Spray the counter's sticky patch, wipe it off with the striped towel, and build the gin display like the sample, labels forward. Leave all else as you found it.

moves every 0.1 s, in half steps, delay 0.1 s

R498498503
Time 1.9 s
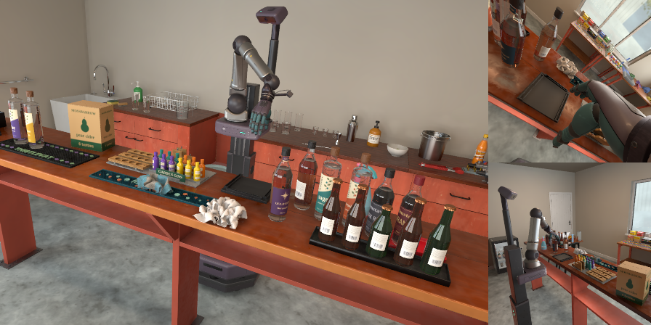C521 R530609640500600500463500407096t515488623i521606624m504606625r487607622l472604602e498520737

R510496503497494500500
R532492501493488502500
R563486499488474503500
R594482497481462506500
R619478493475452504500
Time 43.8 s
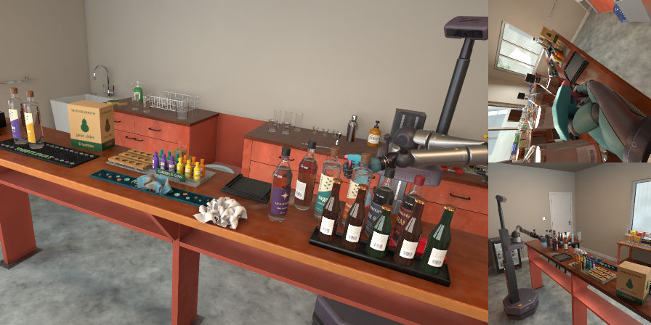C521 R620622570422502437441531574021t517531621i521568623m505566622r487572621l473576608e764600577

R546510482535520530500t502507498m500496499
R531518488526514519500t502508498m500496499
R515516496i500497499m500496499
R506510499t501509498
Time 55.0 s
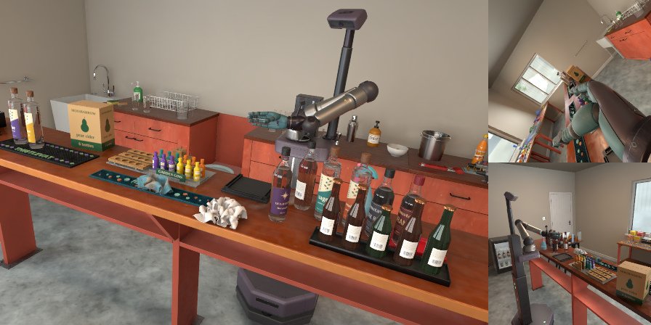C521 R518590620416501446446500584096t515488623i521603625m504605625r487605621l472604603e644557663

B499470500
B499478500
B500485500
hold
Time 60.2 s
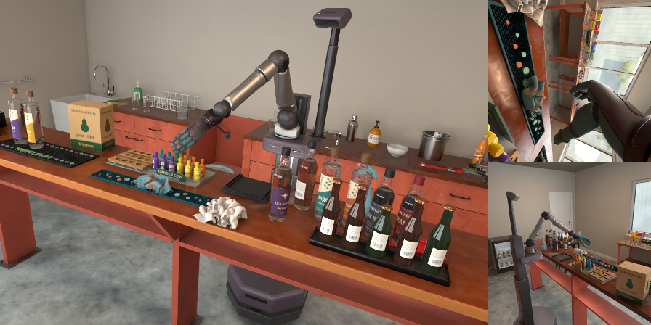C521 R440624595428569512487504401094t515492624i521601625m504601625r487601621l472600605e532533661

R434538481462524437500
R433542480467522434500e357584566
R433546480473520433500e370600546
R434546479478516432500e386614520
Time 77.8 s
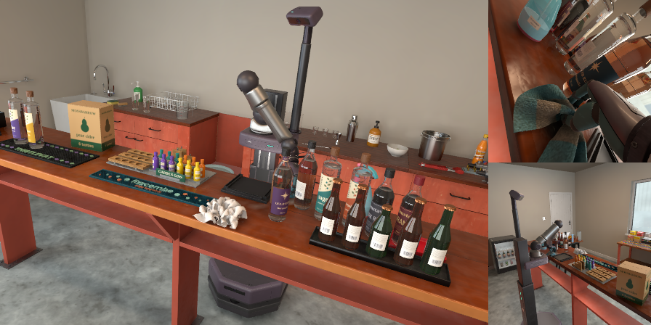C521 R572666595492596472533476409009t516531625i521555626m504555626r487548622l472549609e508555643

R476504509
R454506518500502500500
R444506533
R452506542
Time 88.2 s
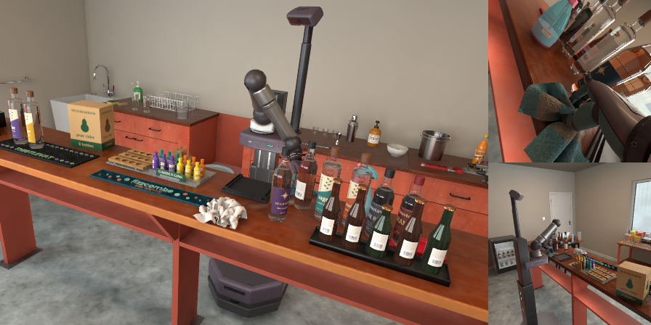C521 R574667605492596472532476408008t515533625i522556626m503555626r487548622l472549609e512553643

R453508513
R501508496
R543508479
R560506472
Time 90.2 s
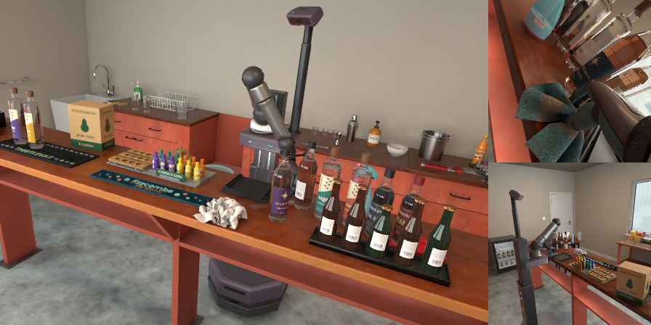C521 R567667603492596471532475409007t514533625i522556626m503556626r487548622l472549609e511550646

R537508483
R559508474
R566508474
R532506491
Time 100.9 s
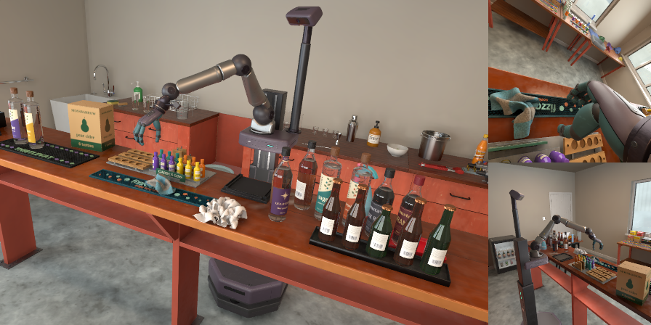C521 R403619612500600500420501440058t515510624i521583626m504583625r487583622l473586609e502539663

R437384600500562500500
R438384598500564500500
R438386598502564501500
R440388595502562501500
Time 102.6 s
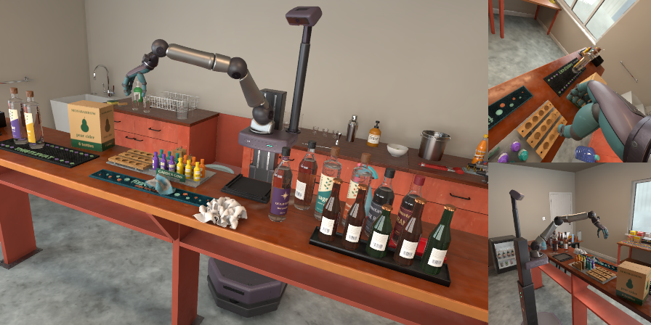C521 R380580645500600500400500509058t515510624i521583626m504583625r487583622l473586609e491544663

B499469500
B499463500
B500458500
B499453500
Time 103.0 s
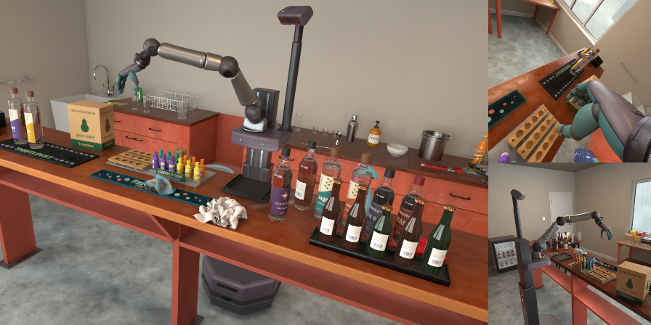C521 R367580651500600500400500510058t515510624i521583626m504583625r487583622l473586609e478543669

B499448501
B499444501
B499440500
B499436500
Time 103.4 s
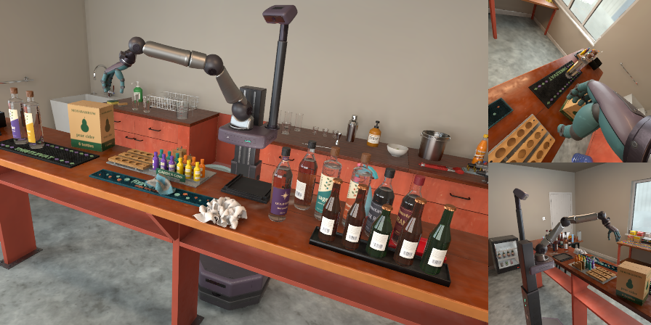C521 R347580659500600500400500509058t515510624i521583626m504583625r487583622l473586609e457543678

B499432500
B499429501
B499428500
B499426500
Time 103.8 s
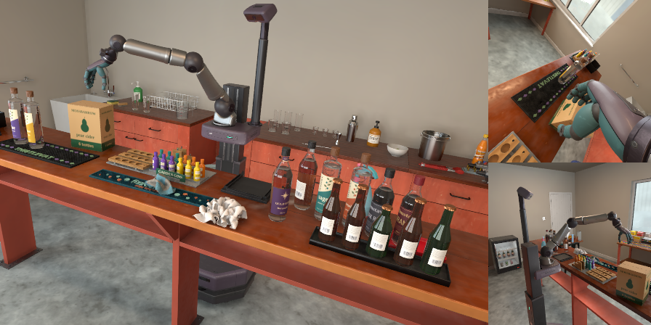C521 R321580670500600500400500509058t515510624i521583626m504583625r487583622l473586609e430544689

B499425500
B498424501
B498424501
B498425500
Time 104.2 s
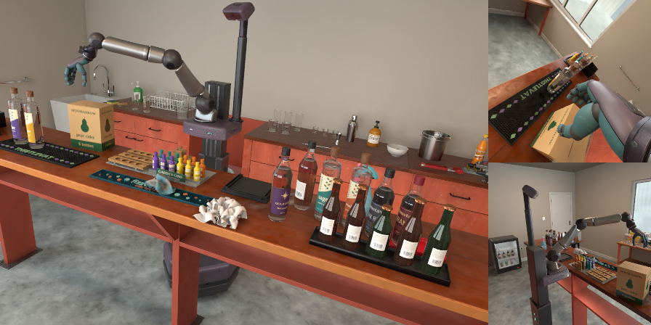C521 R292580682500600500400500509058t515510624i521583626m504583625r487583622l473586609e402544701

B499426500
B499427500
B499429501
R503498502 B499432501
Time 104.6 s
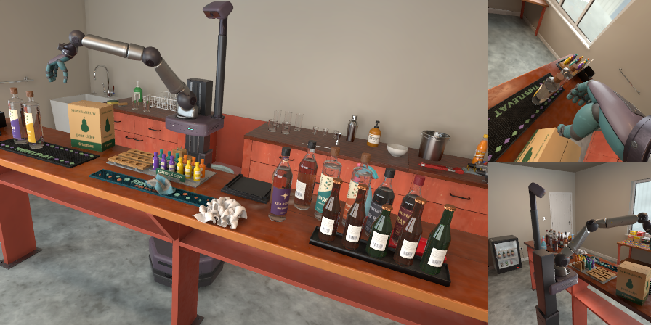C521 R263580694500600500400500509058t515510624i521583626m504583625r487583622l473586609e374544713

B499435500
B499439500
B499443500
B499447501
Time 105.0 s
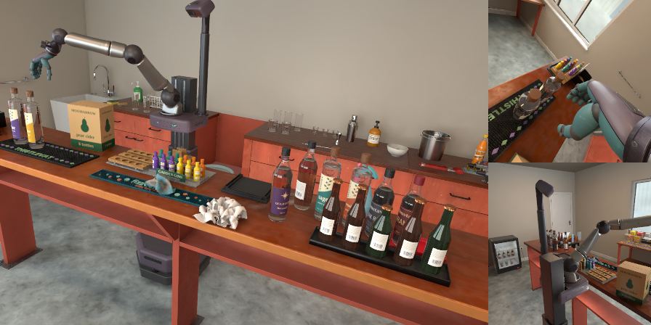C521 R239580704500600500400500509058t515510624i521583626m504583625r487583622l473586609e350543723

B499452500
B499457500
B499463500
B499468500
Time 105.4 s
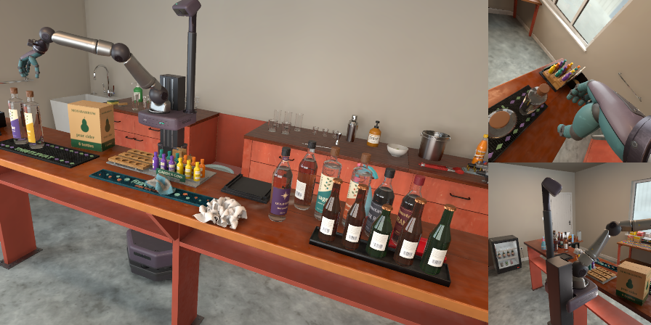C521 R221580712500600500400500509058t515510624i521583626m504583625r487583622l473586609e333543730

B500474500
B500481500
B500487500
B500493500
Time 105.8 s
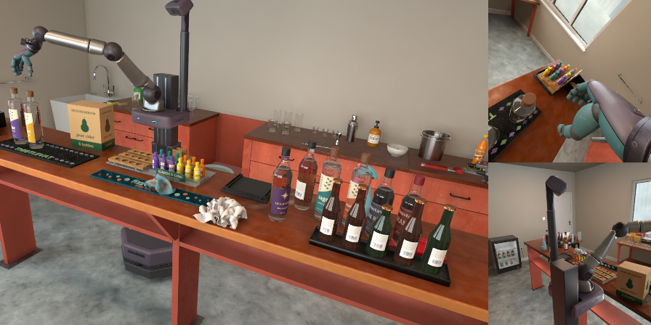C521 R212580716500600500400500509058t515510624i521583626m504583625r487583622l473586609e325543734

hold
hold
R502498504
R494494515500506500500
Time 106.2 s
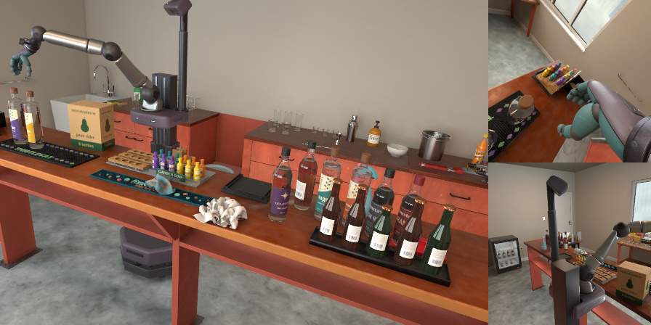C521 R211580716500600500400500509058t515510624i521583626m504583625r487583622l473586609e325543734

R480490530500514500500
R467484548500524500500
R459482559499532502500
R460482558499530502500
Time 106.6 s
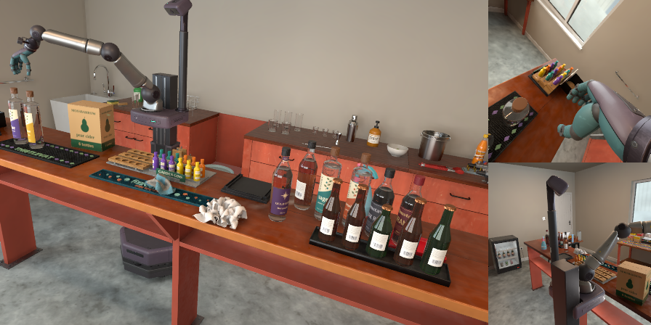C521 R208579721500600500401500517058t515510624i521583626m504583625r487583622l473586609e319546735

R469486549499526502500
R481490533500516500500
hold
hold
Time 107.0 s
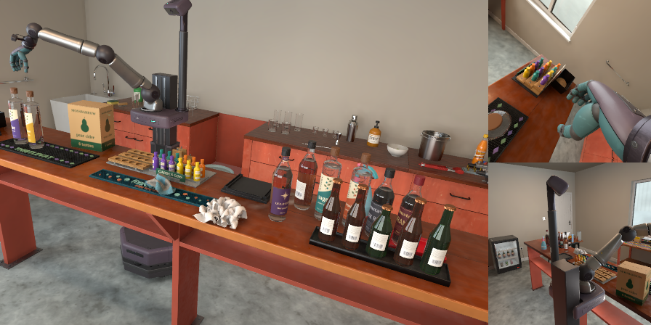C521 R202577728500600500405500531058t515510624i521583626m504583625r487583622l473586609e314549738

hold
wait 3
R503496502
hold
hold
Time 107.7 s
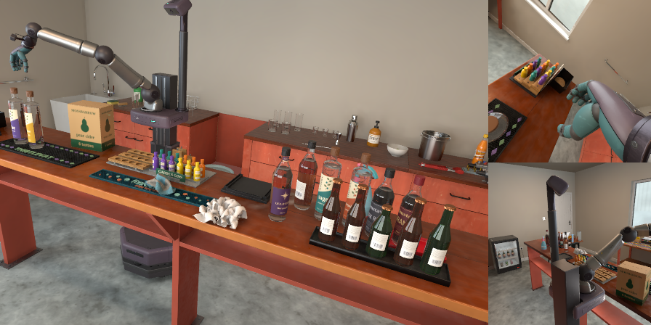C521 R202576728500600500405500531058t515510624i521583626m504583625r487583622l473586609e313549738

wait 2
Rt500495501i500508499m500503500r500501500
Rt500479499i500524495m500516498r500509499l499503499
Rt501464491i500535489m500527494r500520497l499512496
Rt500462484i500534486m500536488r500538488l497529485
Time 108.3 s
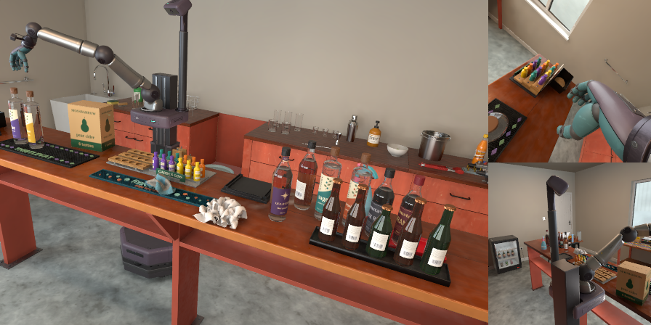C521 R202576728500600500405500531081t515498625i521597624m504592624r487588621l472587609e313549738

Rt499473484i500524487m500531486r500537484l499529483
Rt499486488i500514490r500526487l499525481
Rt500495494m500510493r500512492
Rl499507492
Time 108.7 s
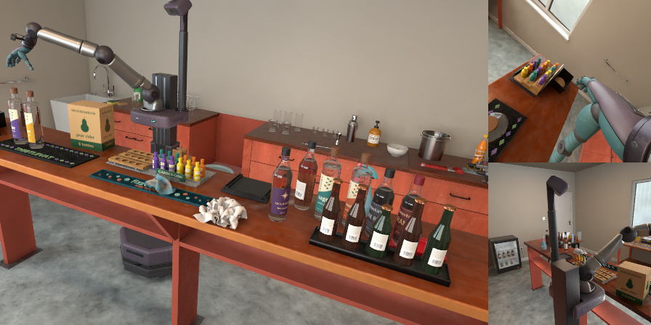C521 R202576728500600500405500531096t514465607i521628608m504627610r487628606l470620589e313549738

R507500500500498500500l499504496
R527504497500488500500
R553510492500476500500
R593518484499458502500
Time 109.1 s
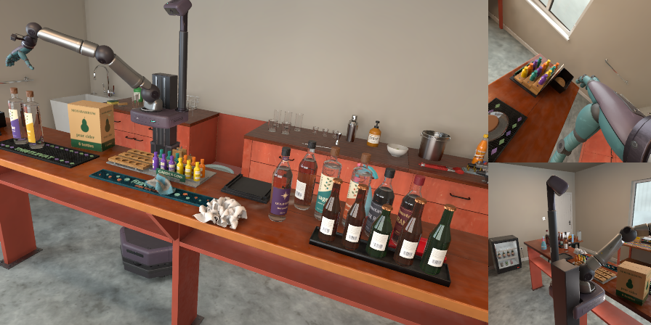C521 R203577728500600500404500528096t515464606i521630607m503630608r487631604l470624584e318546737

R629530480499442502500
R653538478500430500500
R665546478500424500500e644402581
R668548477501422498500
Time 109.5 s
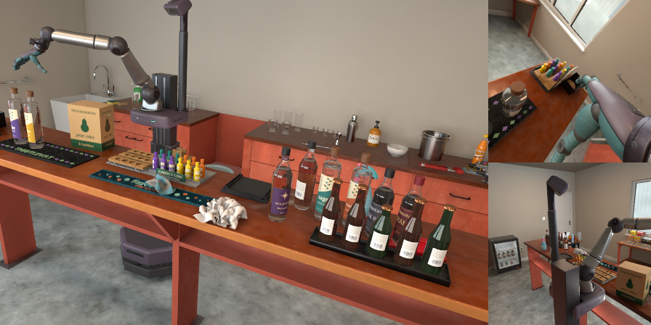C521 R223581724500600499400500496096t515464606i521630607m503630608r487631604l470624585e342529743

R669550476501422498500
R668548474501422498500
R668546474500422500500
R668546474500420500500
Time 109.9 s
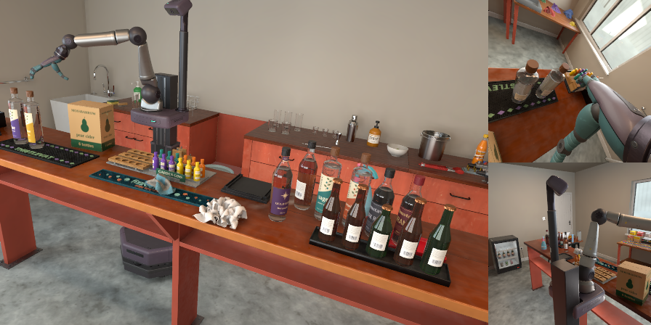C521 R251589720500600500411500453096t515464606i521630607m503630608r487631604l470624585e358519765

R668544474500420500500
R667544476501420498500
R665544475501422498500
R655542478501426498500
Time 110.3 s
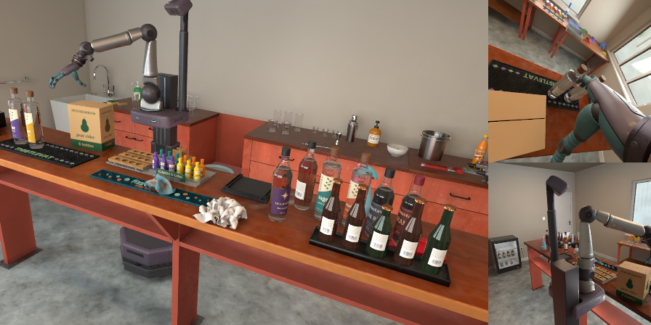C521 R278597715499600500441499419096t515464606i521630607m503630608r487631604l470624585e364517784

R641538480500434497500
R605536485500450497500
R566534491500468497500
R531526495
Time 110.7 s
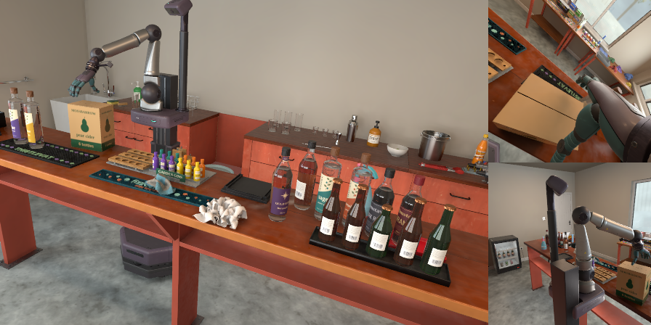C521 R300603712499600500473500404096t515464606i521630607m504630608r487631604l470624585e366517793

R511514498
hold
R500500503500500500500
hold
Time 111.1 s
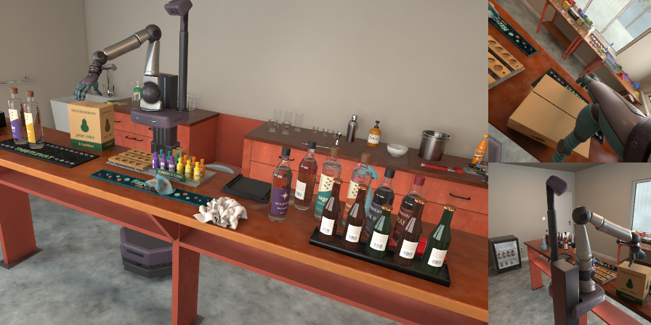C521 R303606712500600500477500403096t515464606i521630607m504630608r487631604l470624585e365517792

hold
R496518499500502500500
R492536497
R492550497
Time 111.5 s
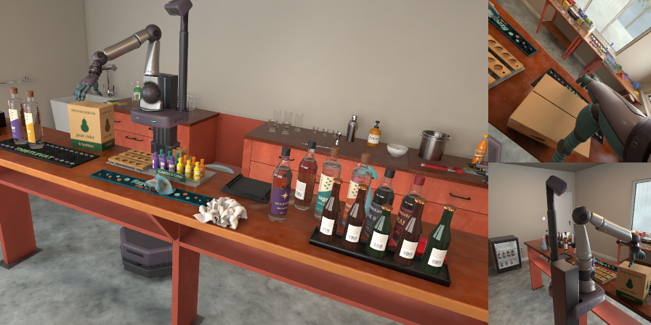C521 R302608712500600500477500403096t515464606i521630607m504630608r487631604l470624585e365517790

R494550498
R497536500
R499520502
hold
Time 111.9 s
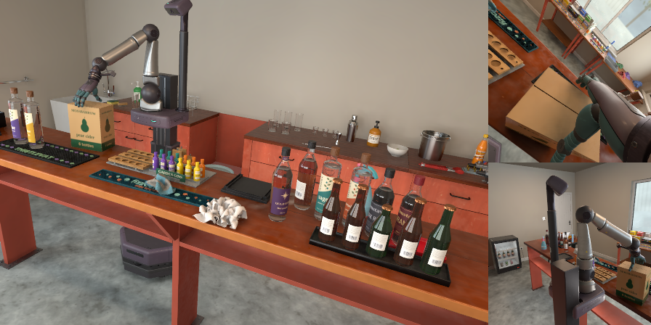C521 R302615711500600500477500403096t515464606i521630607m504630608r487631604l470624585e364517784

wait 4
R499500502
hold
R497500500
hold
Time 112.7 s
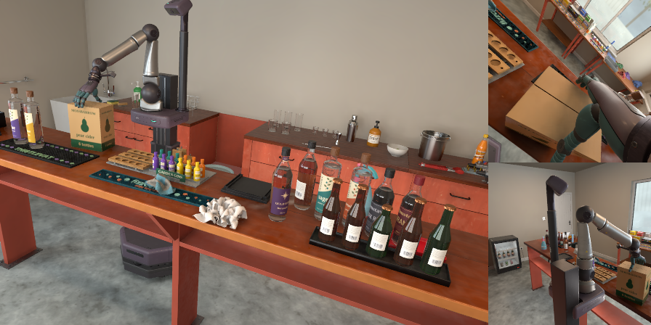C521 R301615711500600500476500403096t515464606i521630607m504630608r487631604l470624585e364517784

hold
hold
Rt500504505i500495505m500495505r500495504l502495506
hold
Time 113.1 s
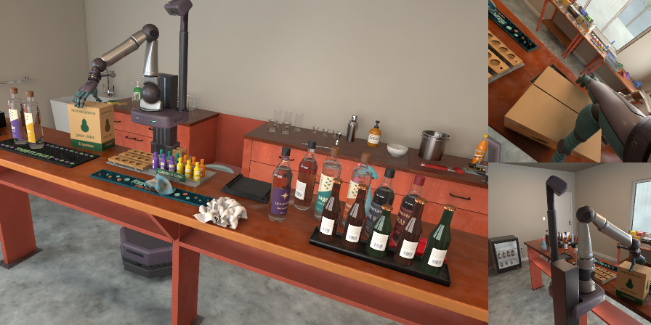C521 R301615711500600500476500403096t515465607i521629607m504629609r487630605l470623586e364517783

Rr500496504l502495505
Rt500503503i500495504m500495504r500496504l501495505
Rt500503502i500495504m500495504r500496504l500495504
Rt500503502i500495504m500495504r500495504
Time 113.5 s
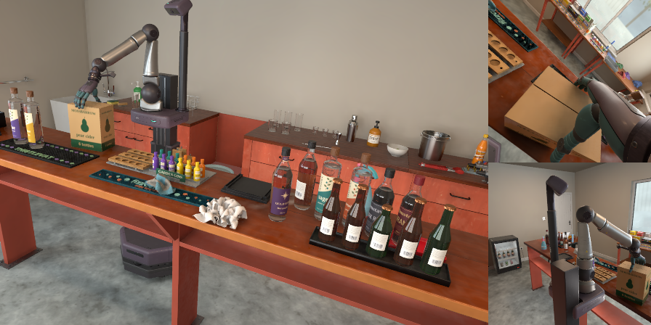C521 R301615711500600500476500403096t515469612i521622613m504623615r487624611l472616593e364517783

Rt500503502i500495504m500495504r500495504l500496504
Rt500503502i500495504m500495504r500495504l500496504
Rt500503502i500494504m500495504r500495504
Rt500504502i500499500m500494503r500494504l500495503
